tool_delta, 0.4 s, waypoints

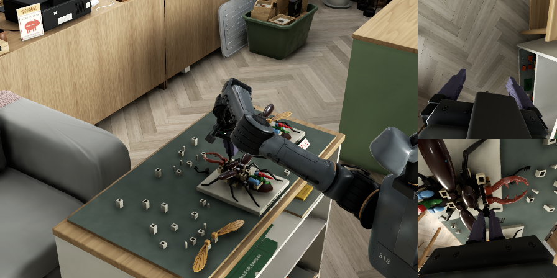R 102 1149 1741, 15 96 23, -84 0 54, 13. L 196 1404 930, 0 100 0, -55 0 84, 94. Base. Camera 2110, 1 54 84, 100 -2 0

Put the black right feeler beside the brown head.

R501502507503501500487 L500500500 B500500500
